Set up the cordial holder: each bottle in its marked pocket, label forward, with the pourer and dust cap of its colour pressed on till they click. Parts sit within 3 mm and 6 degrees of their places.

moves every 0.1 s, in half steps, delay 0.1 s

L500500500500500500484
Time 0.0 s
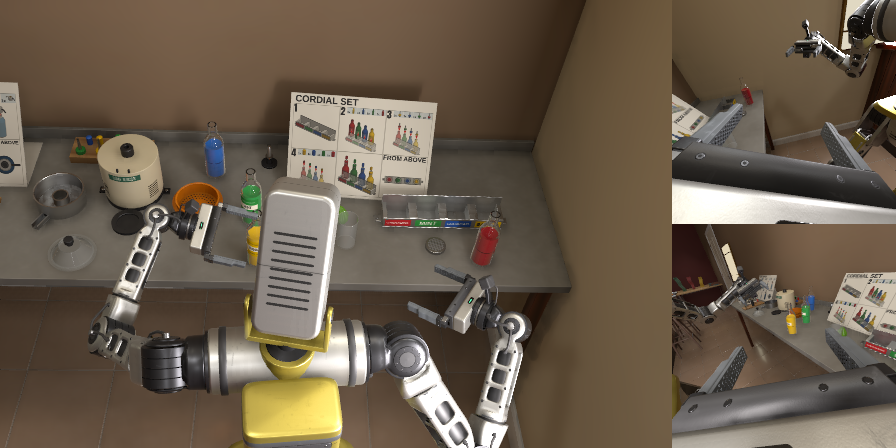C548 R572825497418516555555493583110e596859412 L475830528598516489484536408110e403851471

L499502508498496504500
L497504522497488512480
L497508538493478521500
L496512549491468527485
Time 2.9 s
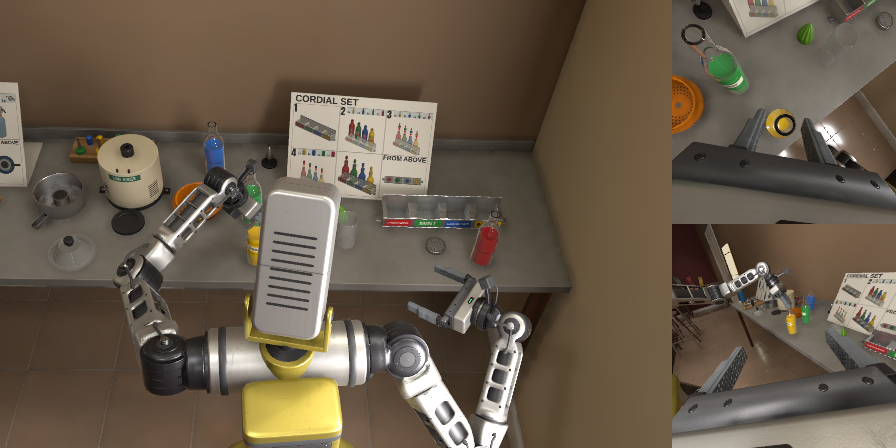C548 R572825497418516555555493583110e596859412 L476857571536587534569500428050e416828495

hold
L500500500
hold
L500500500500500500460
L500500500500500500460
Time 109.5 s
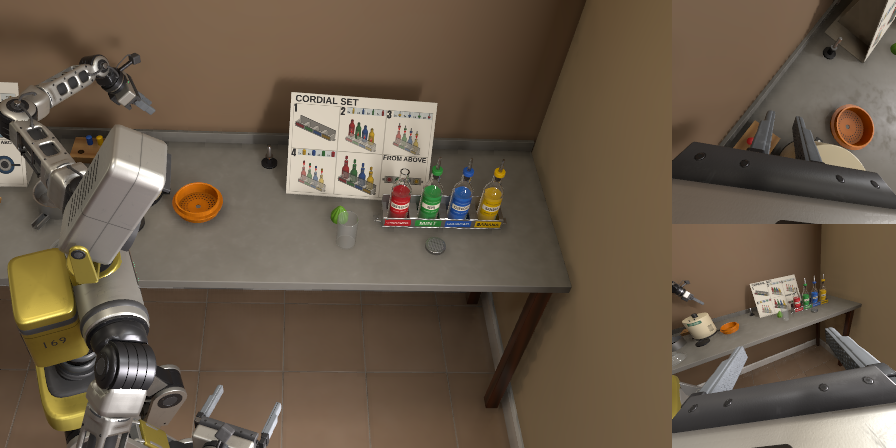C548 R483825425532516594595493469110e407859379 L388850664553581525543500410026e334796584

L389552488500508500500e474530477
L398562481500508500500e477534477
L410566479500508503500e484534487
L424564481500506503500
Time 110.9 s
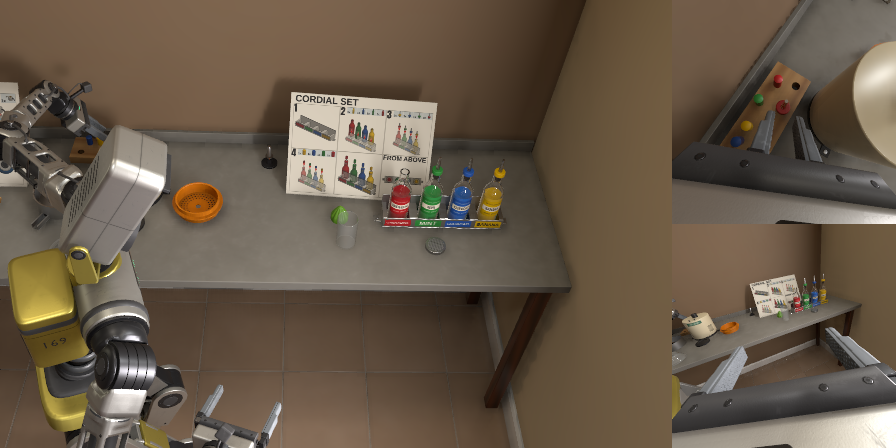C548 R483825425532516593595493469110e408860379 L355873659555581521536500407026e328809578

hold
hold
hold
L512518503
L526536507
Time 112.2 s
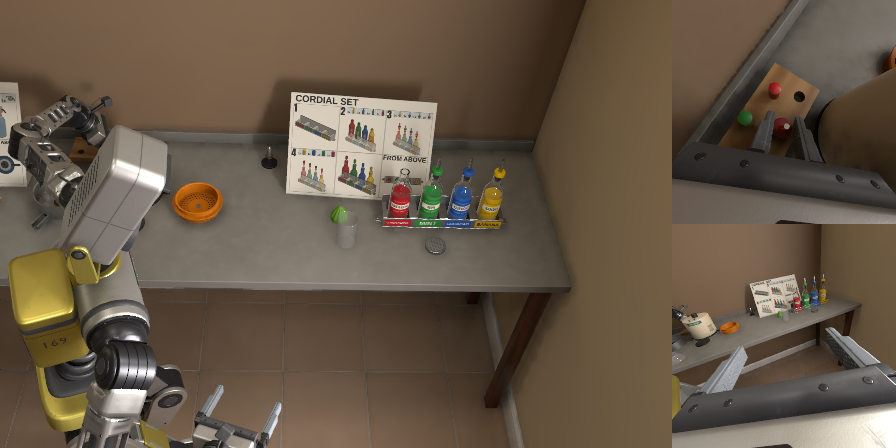C548 R483825425532516593595493469110e408860379 L366888663555581521536500407026e335815585

hold
L500500500500500500474
hold
hold
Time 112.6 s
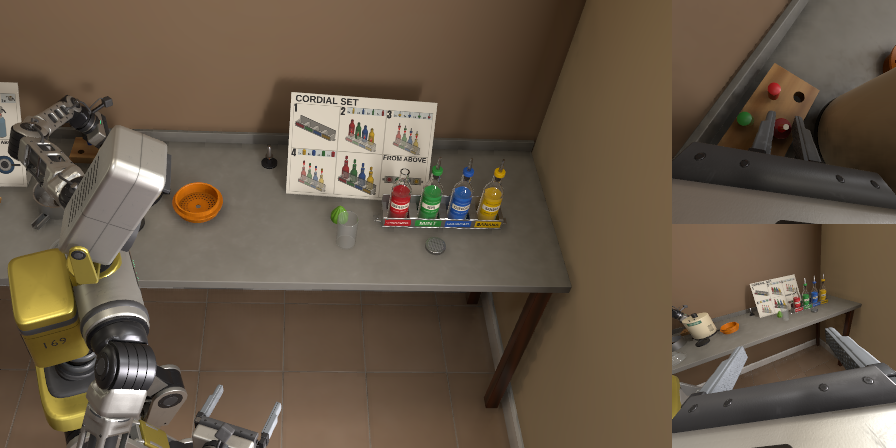C548 R483825425532516593595493469110e408860379 L366888663555581521536500407011e335815585

hold
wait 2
L500480500
L501454502
L506428501
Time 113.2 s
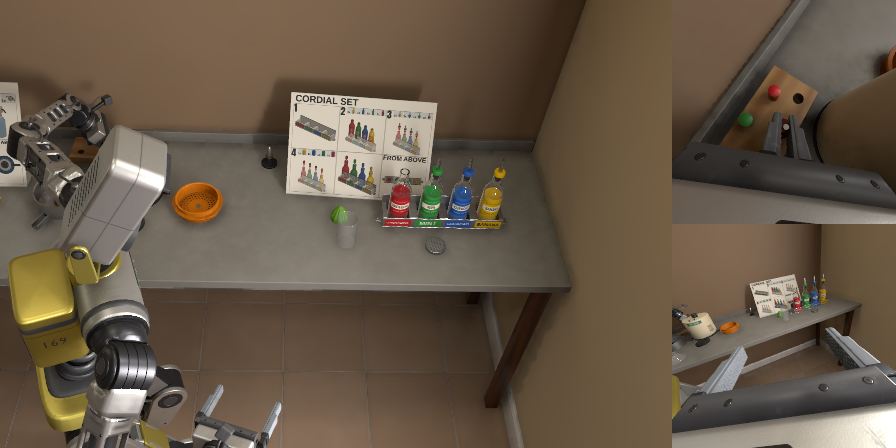C548 R483825425532516593595493469110e408860379 L366885663555581521536500407009e334815585

L514408502
L537396504500502500500e489462493
L565396508
L589410509500502500500
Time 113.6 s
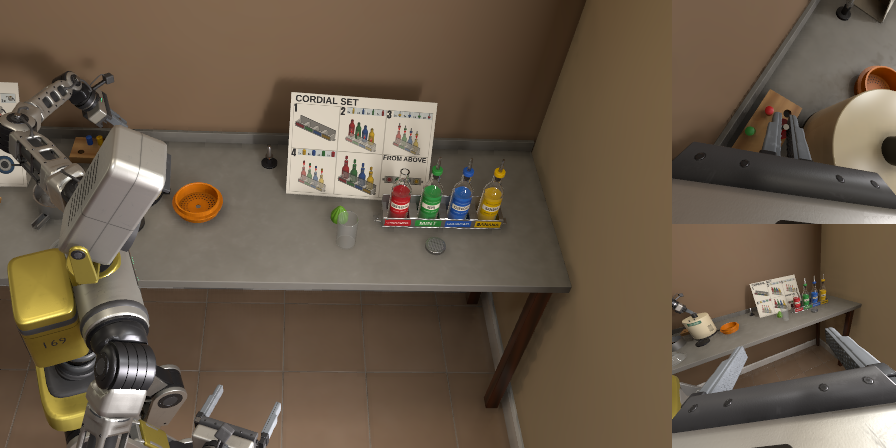C548 R483825425532516593595493469110e408860379 L372865664555581521535500406009e331806583

L607428507
L619448496499504498500
L623462482
L625476468502502499500
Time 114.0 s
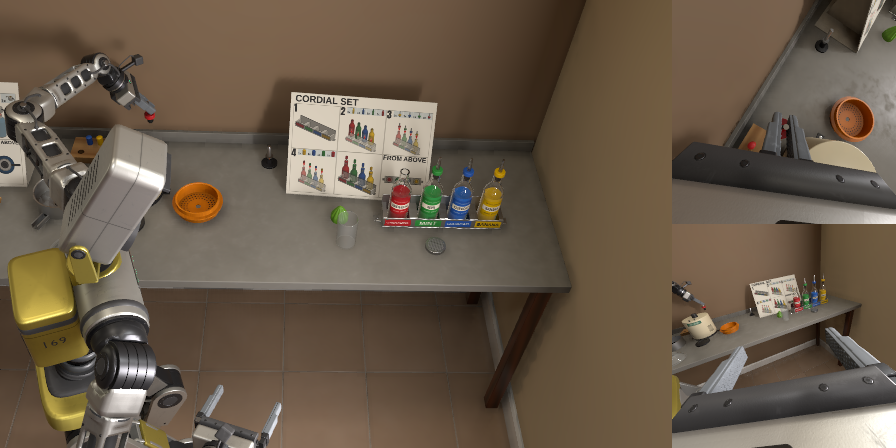C548 R483825425532516593595493469110e407859379 L392851664555581519533500406009e336800587

L623488456502502499500e521504517
L618494446
L614494438499502498500
L607496423500504500500
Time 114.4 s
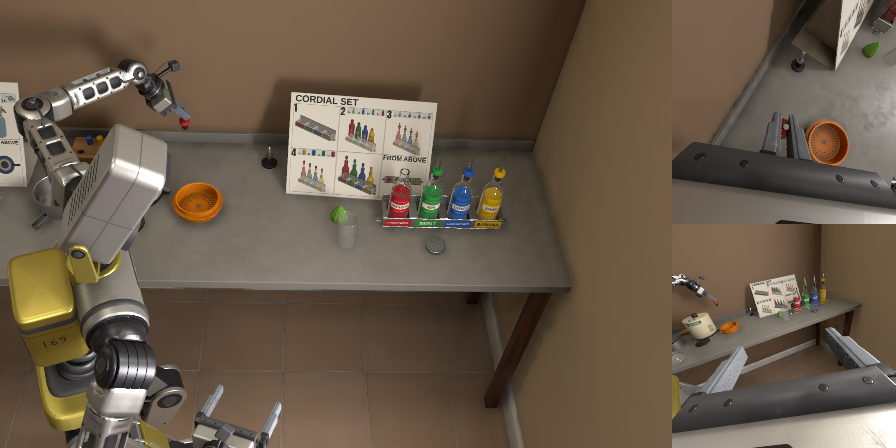C548 R483825425532516593595493469110e407859379 L422848654556581519532500405009e341800590

L598494415
L582492410
L568492411499502498500
L547492430
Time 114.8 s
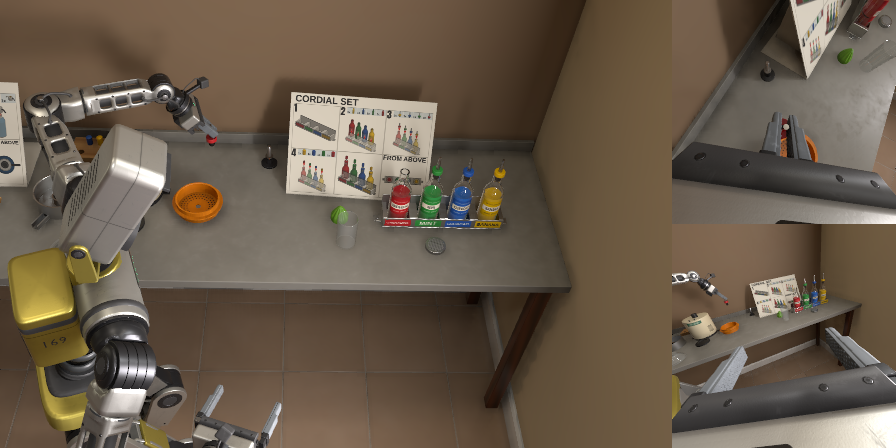C548 R483825425532516593595493469110e407859379 L440847638556581519530501405009e346799594

L530494454
L515498478
L505500493
hold
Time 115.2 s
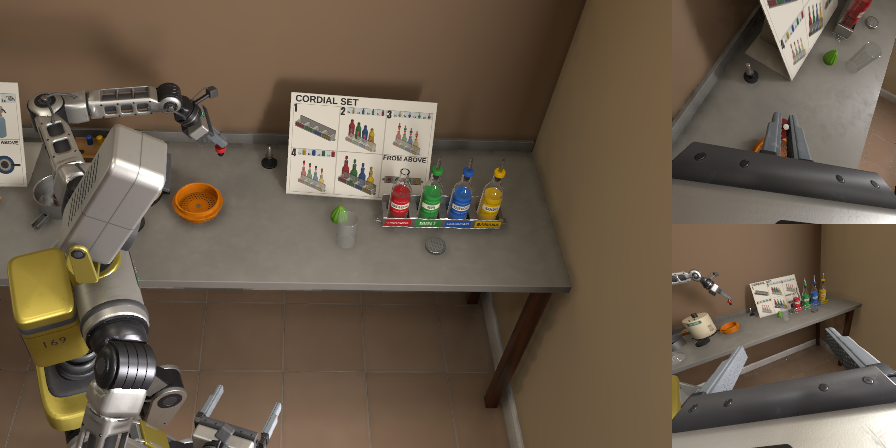C548 R483825425532516593595493469110e407859379 L448845627557581518530500404009e348800595

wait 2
B501500500
B509500500
B523500499
B538500499
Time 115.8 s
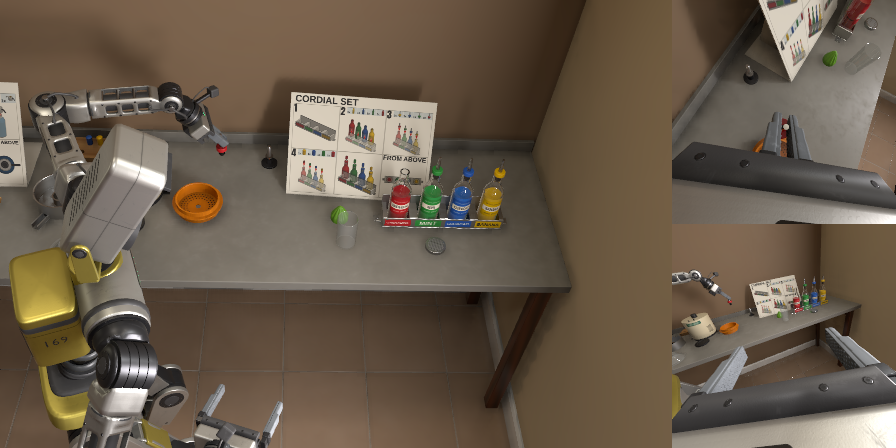C548 R484825426532515593595492469110e409859379 L450845628557580518530500404009e349800595

B549500499
B556500499
B556500499
B550500500
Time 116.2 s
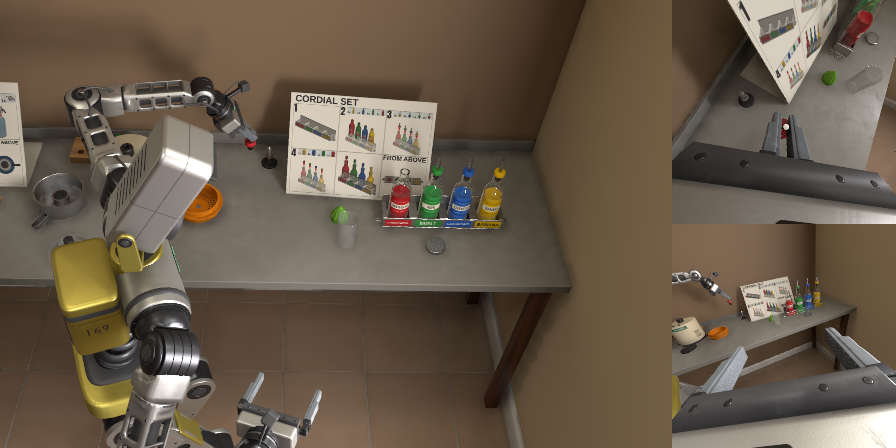C548 R505825434532516593595493469110e426859387 L471845636557581517529500404009e368800603

B540500500
B526500500
B511500499
hold
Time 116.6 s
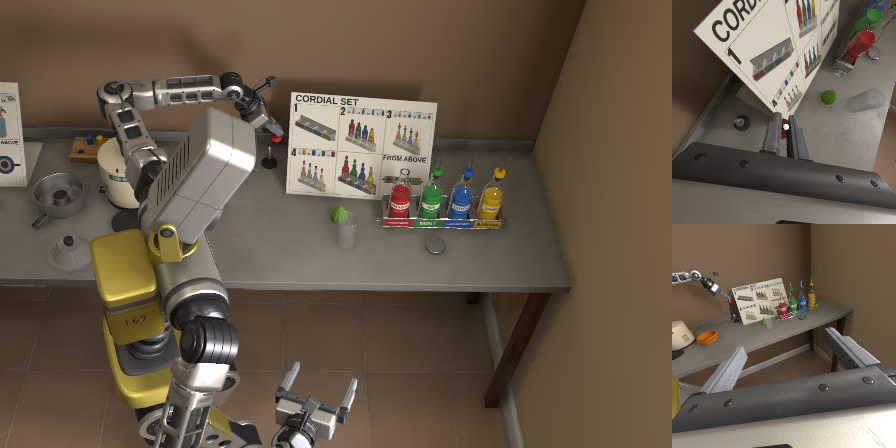C548 R520825440532516593595493469110e443859394 L486846642556581517529500404009e385800610

hold
hold
hold
hold
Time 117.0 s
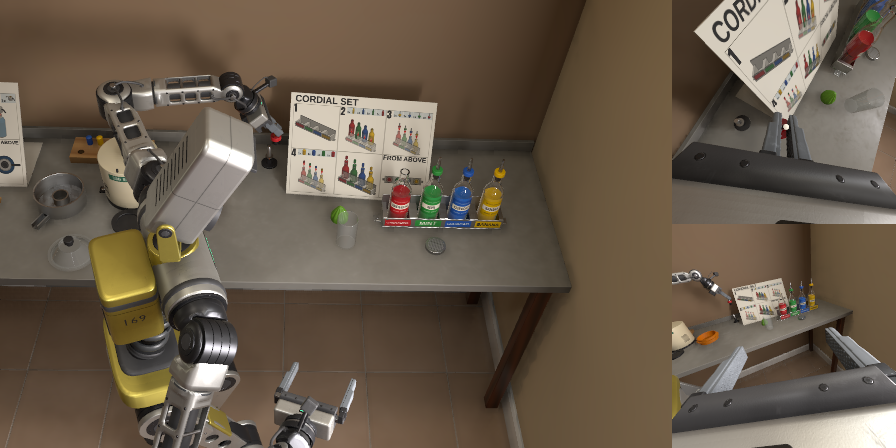C548 R519825439532516593595493468110e443859394 L485845641557581517529500404009e385800610

hold
L521496491
L545492483
L572490472500498500500
L593486463500496500500
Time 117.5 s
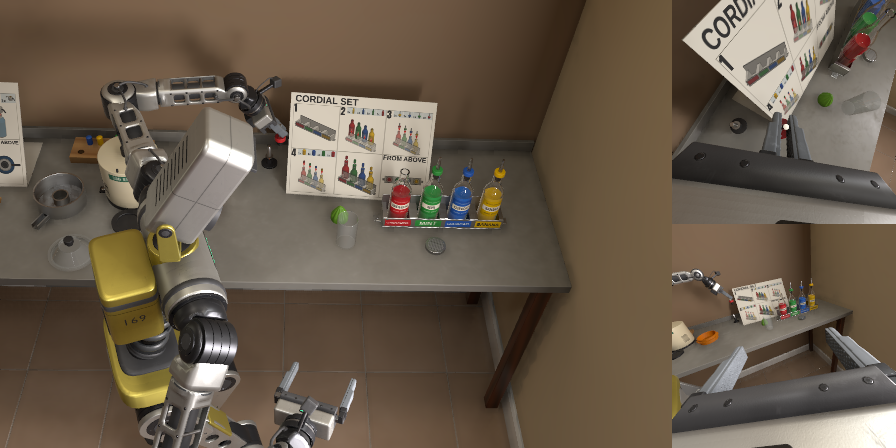C548 R519825439532516593595493468110e443859394 L490845639557581517529500404009e389801612

L608482456
L612480455500496500500
L615480455
L615480455502496499500
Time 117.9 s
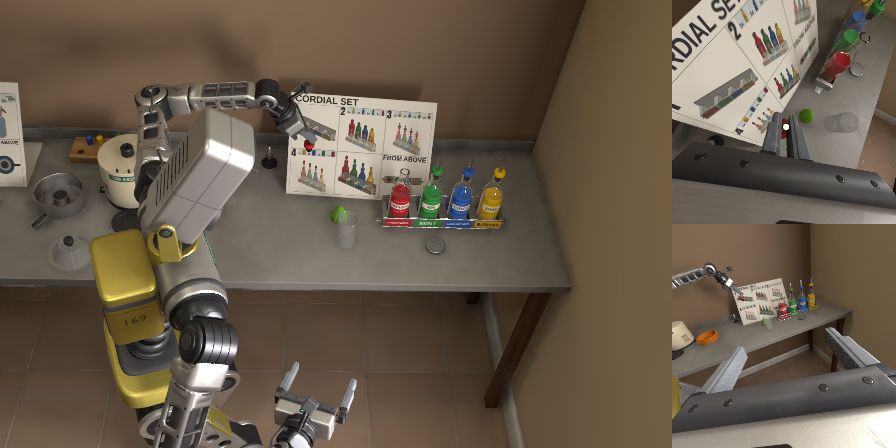C548 R519825439532516593595493468110e443859394 L512841631556581518531500405009e410809618

L615482453502496499500e622510493
L615482453502496499500
L614480454502496499500
L611482453500496500500
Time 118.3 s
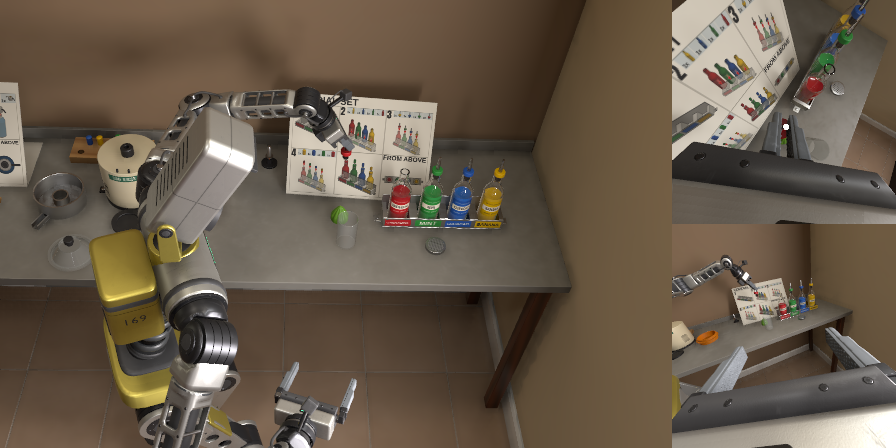C548 R519825439532516593595493468110e443859394 L537837621556581520534500406009e437812617

L606486460
L596492467500498497500
L573502483
L548508496
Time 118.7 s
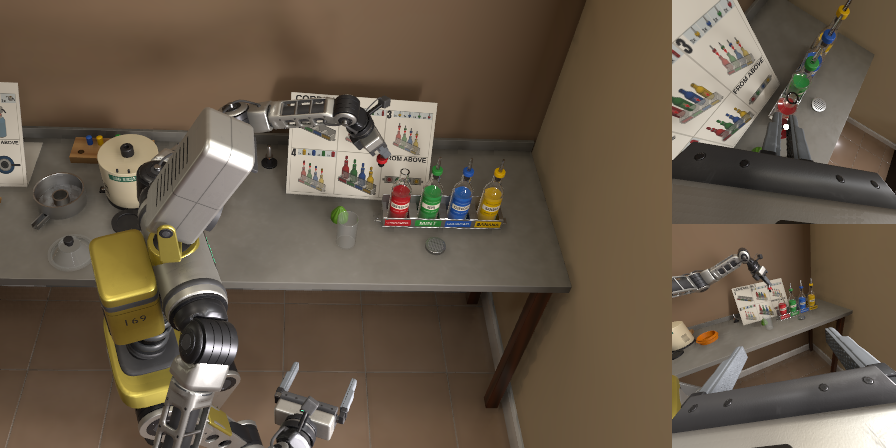C548 R519825439532516593595493468110e443859394 L560834612555581521536500407009e461810607

L522506503500500500500
hold
hold
L498502501
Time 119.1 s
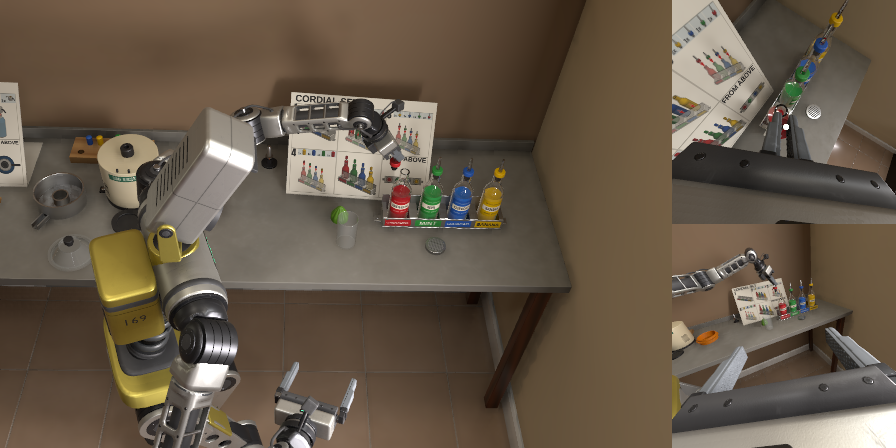C548 R519825439532516593595493468110e443859394 L567835611555581522536500407009e467809603

hold
hold
hold
L497500500
hold
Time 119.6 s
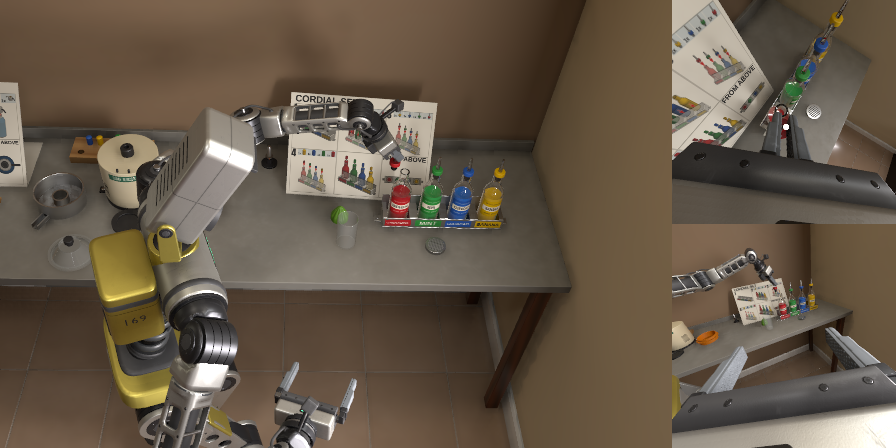C548 R519825439532516593595493468110e443859394 L566835611555581521536500407009e467810603

hold
hold
L515502506
L530506512
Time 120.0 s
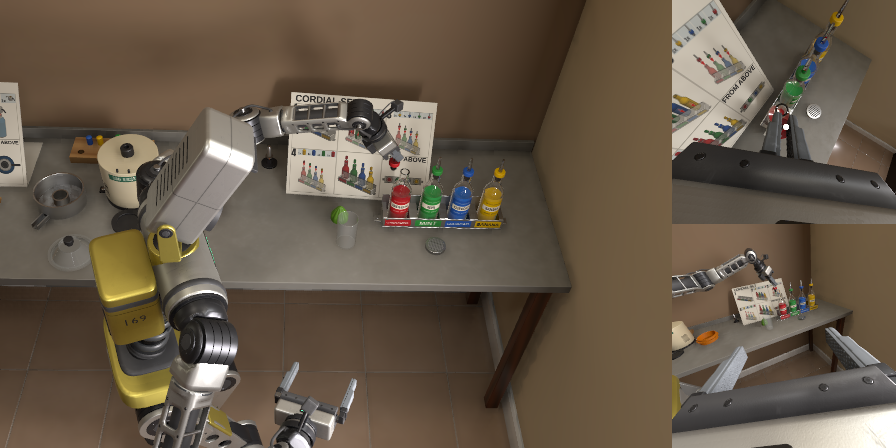C548 R519825439532516593595493468110e443859394 L566835611555581521536500407009e466810604

L540508515
L540510515
L526516510
L509524505
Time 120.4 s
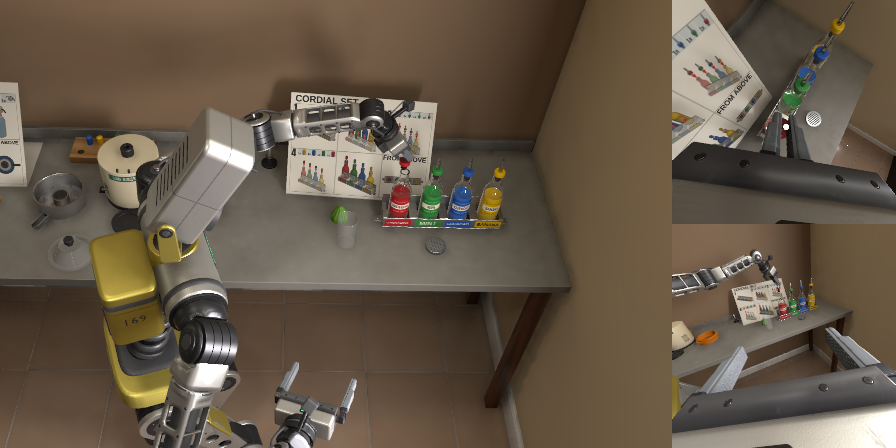C548 R519825439532516593595493468110e443859394 L574837614555581521536500407009e473808598

L501526502
L500526500
L500524500
L498524501
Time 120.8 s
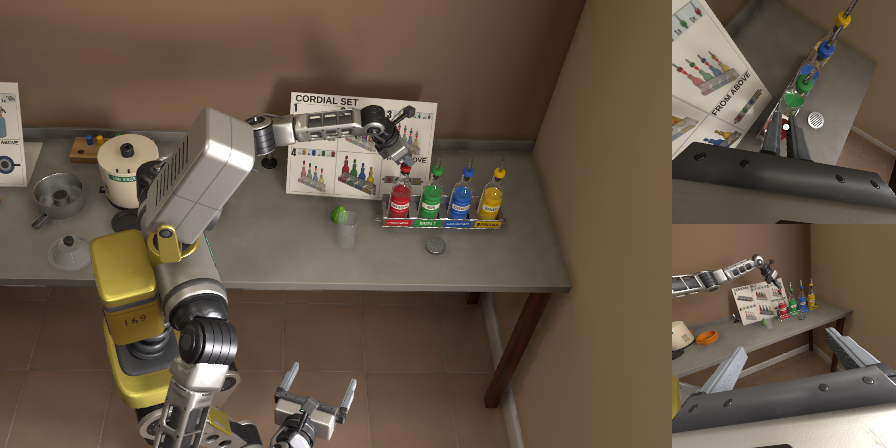C548 R519825439532516593595493468110e443859394 L575843615555581522536500407009e474811597

L498522501
L500522500
L500518500
hold
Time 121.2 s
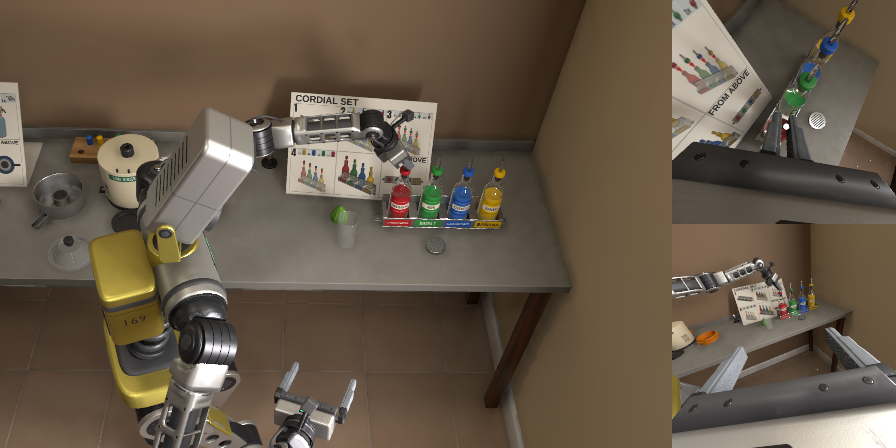C548 R519825439532516593595493468110e443859394 L575846615556580522536500407009e473813597

hold
L498510501
L498504501500500503514
L500504500500500503506
L502498499500500500504
L500496497
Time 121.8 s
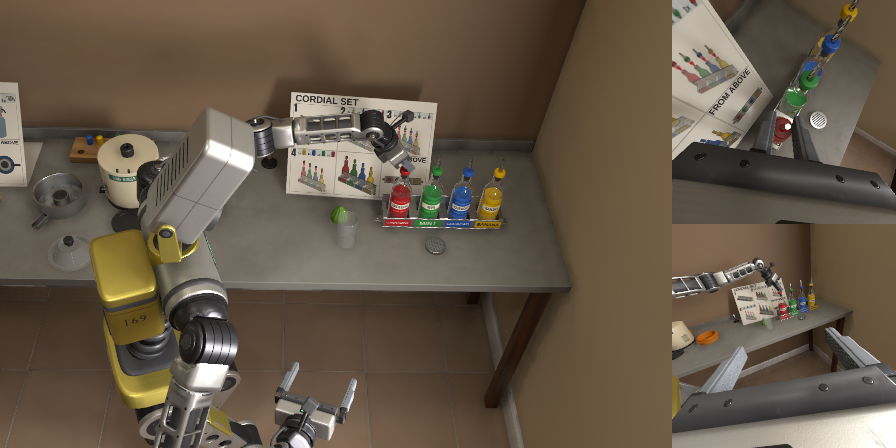C548 R519825440532516593595493468110e443860394 L575846615555581522536500407021e473813597

hold
hold
L497496500
L486482496
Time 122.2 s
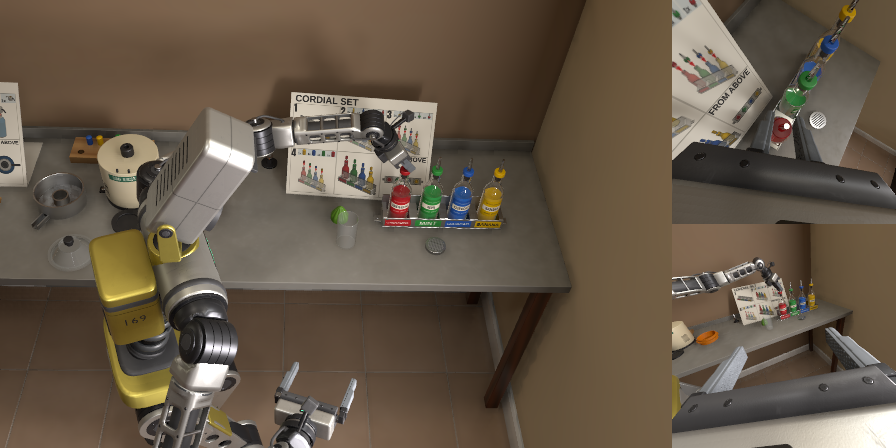C548 R519825439532516593595493468110e443859394 L575846615555580522536500407027e473813597

L471464492
L446454499
L425456511498498501500
L404476533
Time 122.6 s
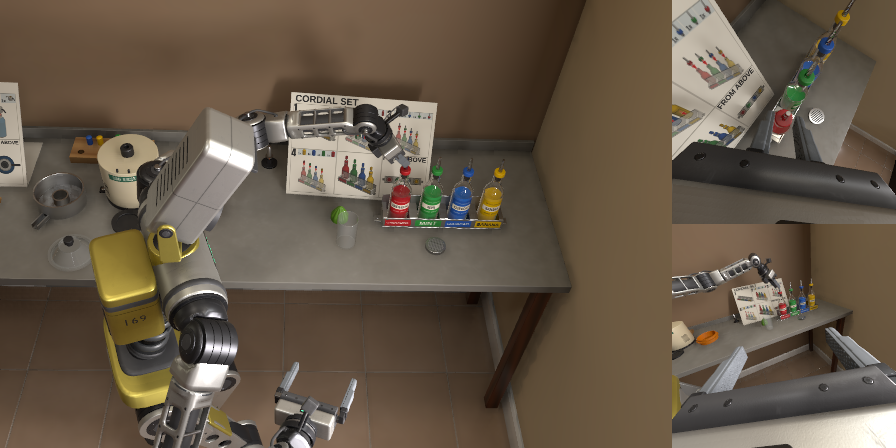C548 R519825439532516593595493468110e443859394 L568839614556580522536500407027e467811603

L390498551498498501500
L384512563
L387516563500498500500
L386518562500496500500
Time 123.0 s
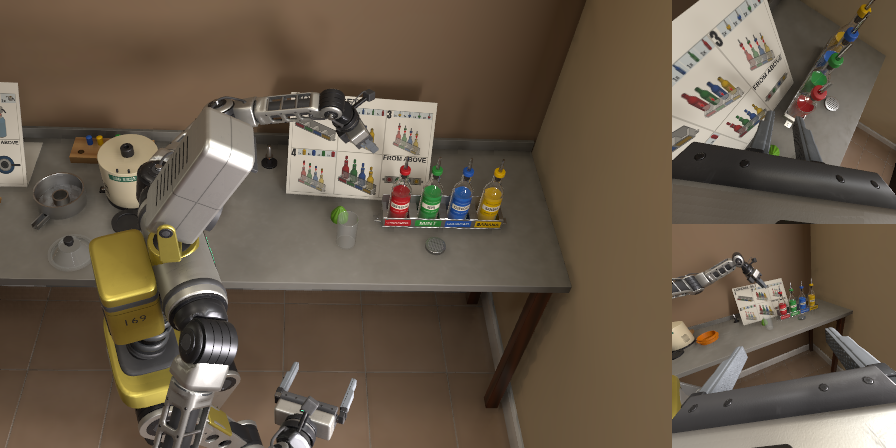C548 R519825439532516593595493469110e443859394 L546837624555580523538500408027e446812614

L383518559
L382518554498496501500
L383518551
L382518547500498503500
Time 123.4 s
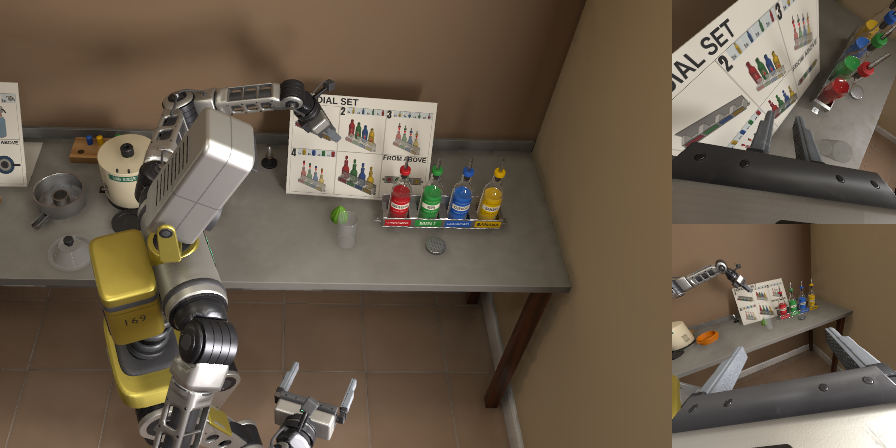C548 R519825439532516593595493469110e443859394 L521841636555580524541500409027e420811619

L379518544500496503505
L378518542500496500500
L378518540500496500500
L377518538500496500497e409460455
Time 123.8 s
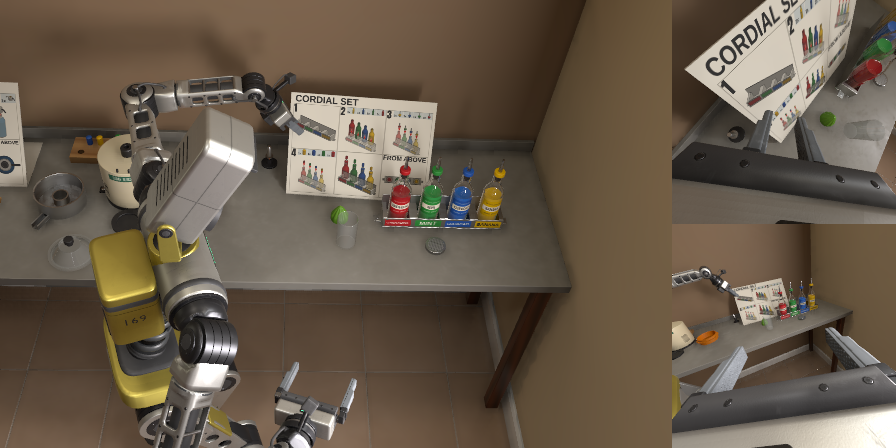C548 R519825439532516593595493468110e443859394 L494845646554580526543500410032e395804615

L379518537498496501500e418466450
L378518535e424466445
L376518534498496501500e434474445
L375516532500496500500e438488444
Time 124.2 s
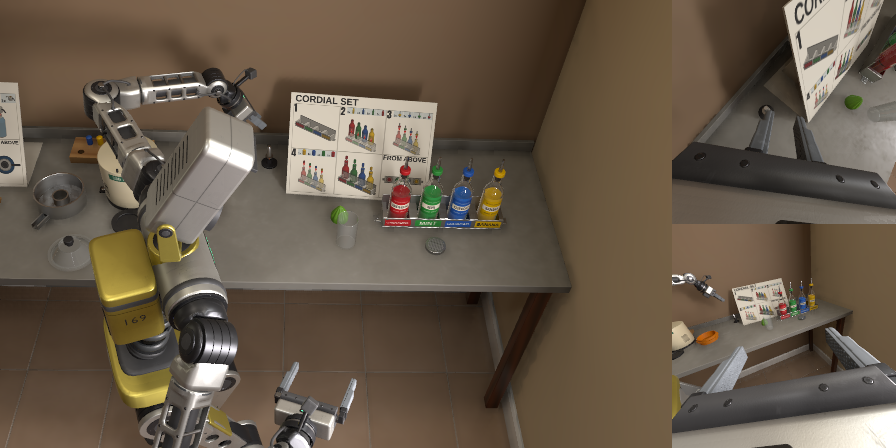C548 R519825439532516593595493468110e443859394 L468848654553581527545500411029e376795604

L375518529500496500500e446498448
L375518529e453504450
L374518528501496502500e459516454
L373518523
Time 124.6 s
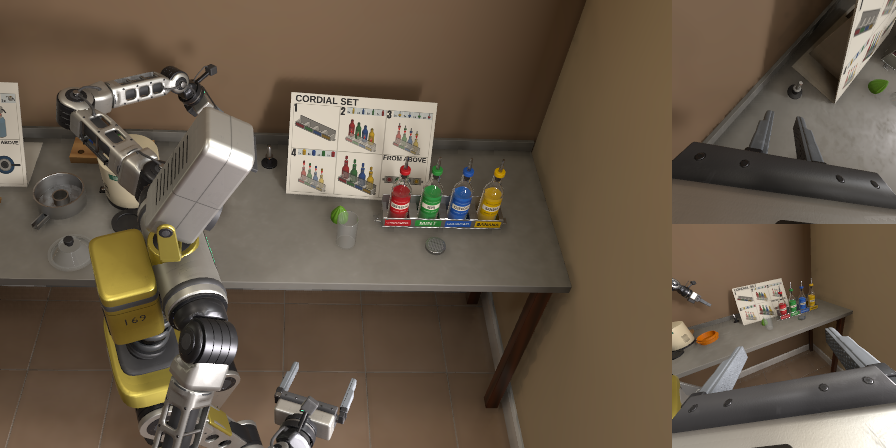C548 R519825439532516593595493468110e443859394 L440852660552580528548500412029e364794592

L374518520498498501500
L374518518498496501500
L374518515
L372518509501496502500
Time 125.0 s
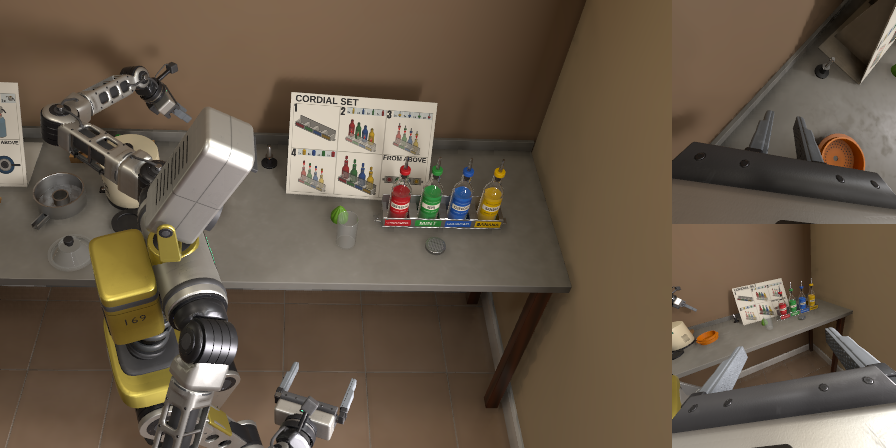C548 R519825439532516593595493468110e443859394 L413856665551581530550500414029e357799583

L373520506e485534474
L373524503500498500500
L377532502498498501500
L394544504
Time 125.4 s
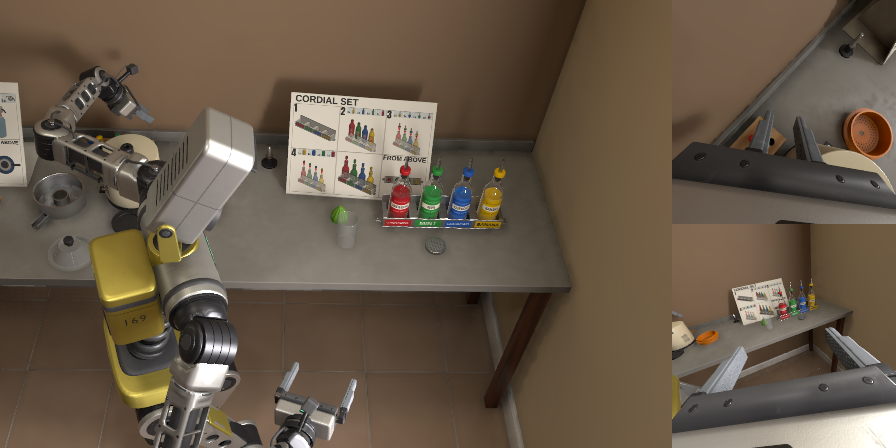C548 R519825439532516593595493468110e443859394 L385860666551580531552500415029e354806578

L415556506501498502500
L449556507
L478544505498498501500
L495524504
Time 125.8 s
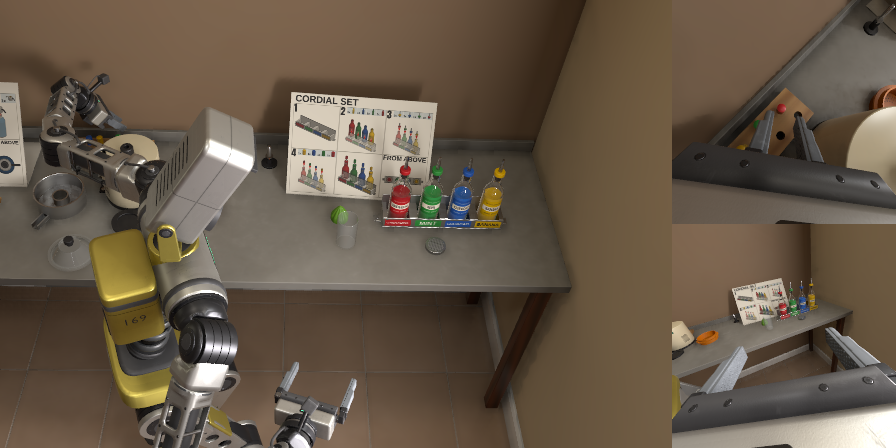C548 R519825439532516593595493468110e443859394 L366871667550580532553500415029e356813581

hold
L500500500501500502500
hold
L500500500
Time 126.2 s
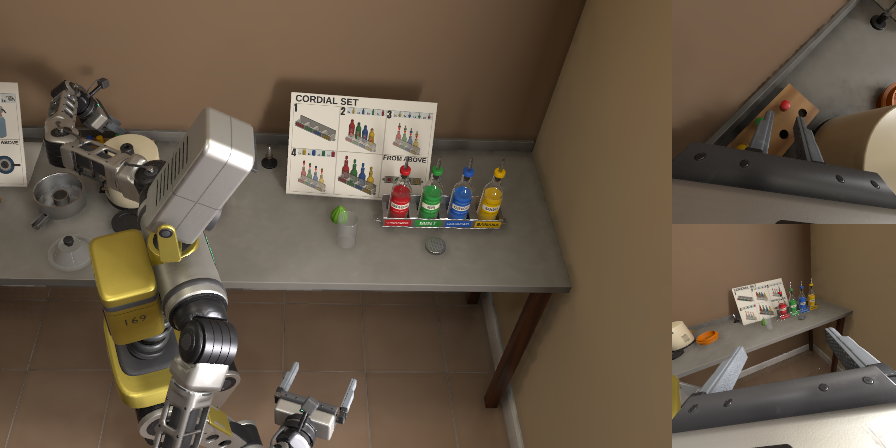C548 R519825439532516593595493468110e443859394 L366874668550581531553500415029e357815582

L501502502
L505508503500506500500
L511514504500512500500
L520526510500512500500
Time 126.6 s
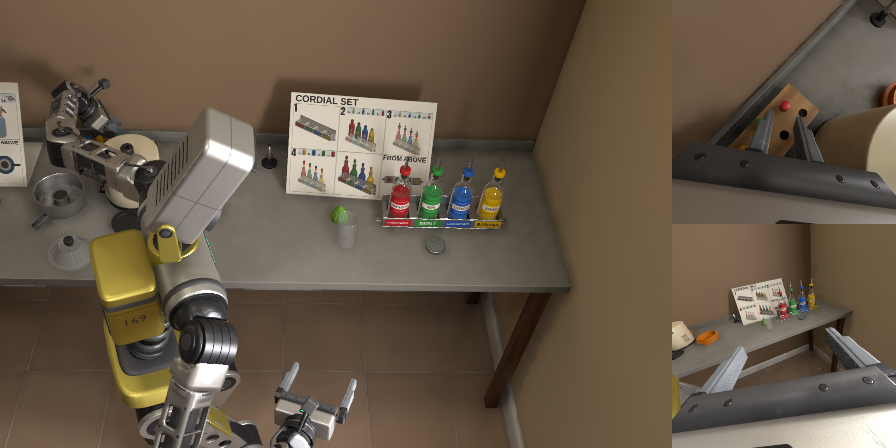C548 R519825439532516593595493468110e443859394 L366875668551581530551500414029e358815583

L526538513500508500500
L530544515
L528544516500502500500
L524540514
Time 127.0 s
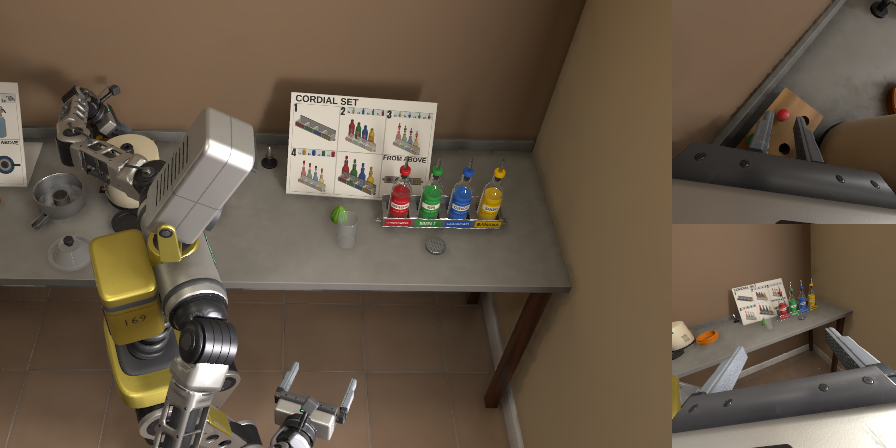C548 R519825439532516593595493468110e443859394 L372884671552581527546500411029e362820588

L521532511
L512520506
L505508503
hold
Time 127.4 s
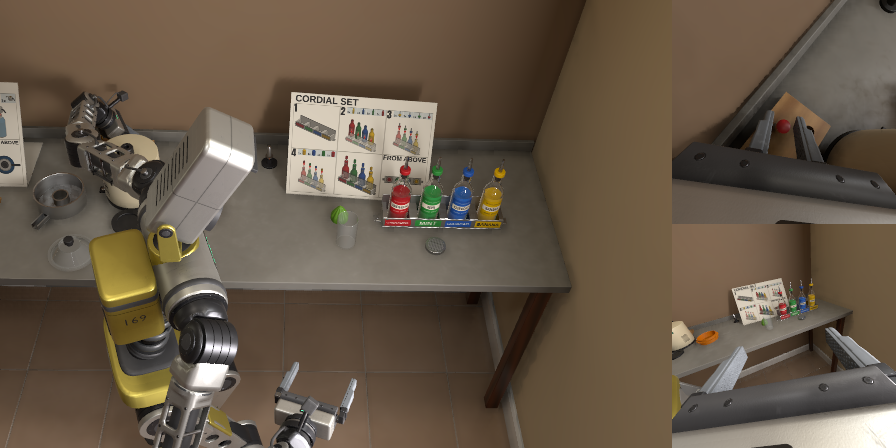C548 R519825439532516593595493468110e443859394 L376890673552581527546500411029e366824591

hold
L500500500500500500471
hold
hold
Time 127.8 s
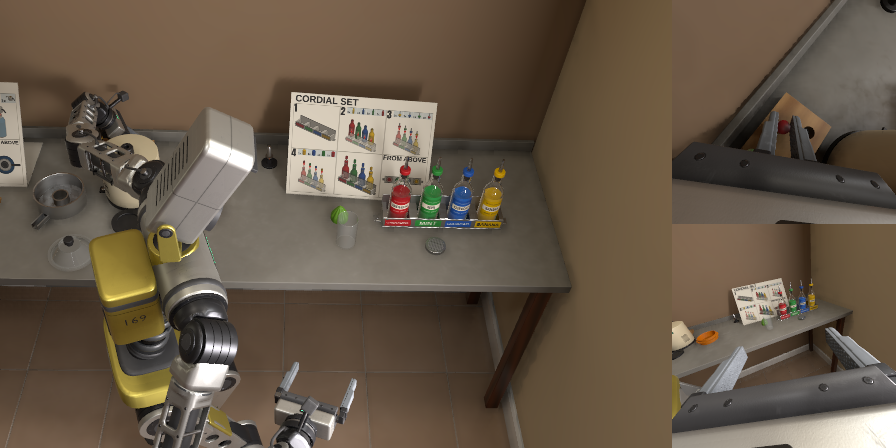C548 R519825439532516593595493468110e443859394 L376890673552581527546500411017e366824592

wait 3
L500474500
L502446499
L509414495
L522392493e468444472
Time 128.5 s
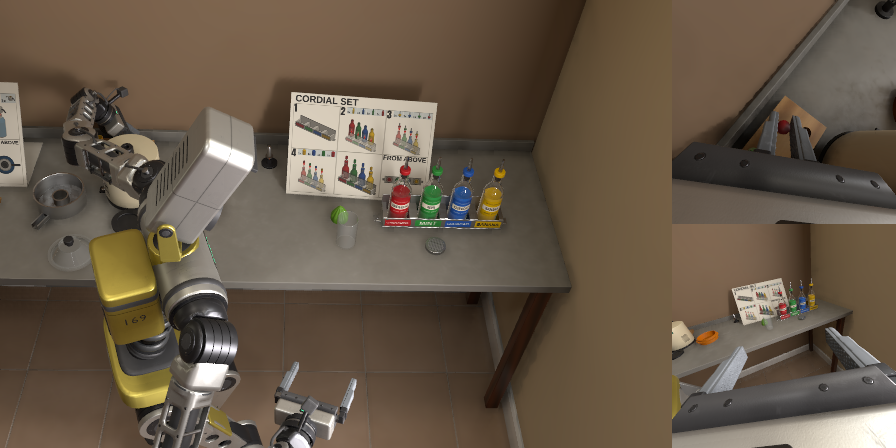C548 R519825440532516593595493468110e443859394 L376884673552581527546500411017e364821590

L543386487500502500500e470444465
L564392478
L589412471499502498500
L610436465
